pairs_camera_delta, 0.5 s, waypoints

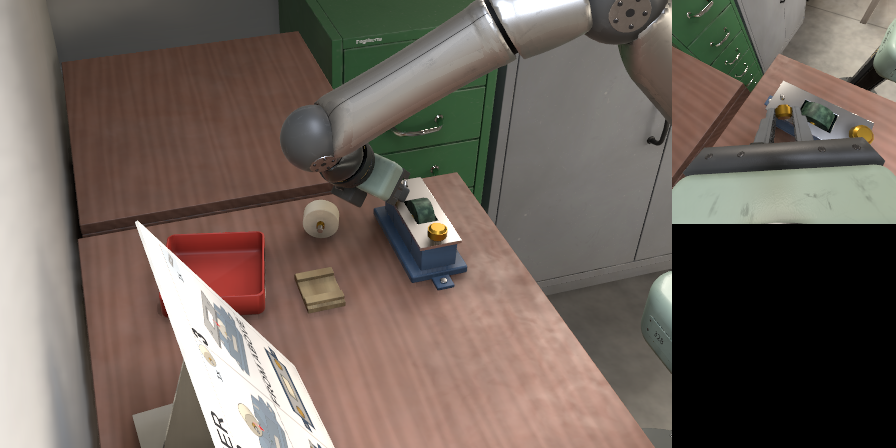R 75 -49 1207, 45 22 86, 77 39 -51, 23. Camera 774, 0 -79 -61

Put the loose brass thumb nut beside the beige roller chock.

position x=-2 y=-14 z=-30 rotation rx=+5.6 ry=-1.2 rz=+13.5 grip=-23
